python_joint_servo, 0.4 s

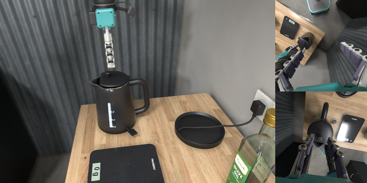R joints 5 44 119 0 90 -139, 666 -231 279, 0 0 -100, -71 -70 0, 46. L joints -22 33 90 0 90 22, 610 -57 477, 0 0 -100, 0 100 0, 116. Torso joints 405. Camera 250 -677 531, 65 53 -54, 61 -79 -3
right.servo_j([0.080, 0.771, 2.078, -0.005, 1.563, -2.430])
right.gripper.move(0.046)
left.servo_j([-0.387, 0.582, 1.579, -0.002, 1.570, 0.388])
left.gripper.move(0.116)
torso.move(0.405)

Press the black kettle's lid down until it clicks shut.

right.servo_j([0.046, 0.791, 2.231, -0.003, 1.569, -2.396])
left.servo_j([-0.387, 0.583, 1.579, -0.002, 1.570, 0.388])
